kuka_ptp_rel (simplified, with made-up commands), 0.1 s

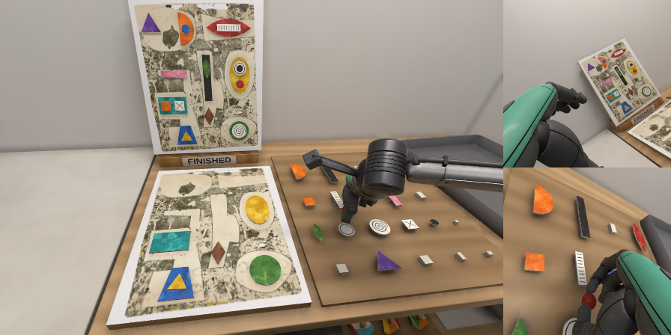R joints 122 68 -120 124 53 -78 94, 496 -288 40, 0 -1 -100, 85 -53 0, 8, tips 17 30 107, 18 62 107, 7 44 68, -10 41 61, -22 40 55. L joints 121 129 -80 130 137 -51 -24, 355 362 304, 49 -45 -75, -72 26 -64, 96, tips 15 12 123, 21 -106 124, 4 -106 125, -13 -107 122, -28 -104 102. Torso joints 206. Base. Head -9 26. Camera 167 -14 420, 80 -14 -58, -15 -99 3

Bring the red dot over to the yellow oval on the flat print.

R: PTP_REL {A1 0.54, A2 -4.80, A3 -0.35, A4 -1.02, A5 1.53, A6 -0.70, A7 3.32}
R: GRIP(5.6)
L: PTP_REL {A1 0.04, A2 -0.08, A3 0.24, A4 -0.10, A5 0.07, A6 -0.12, A7 0.14}
SET_torso({t1 -1.1})
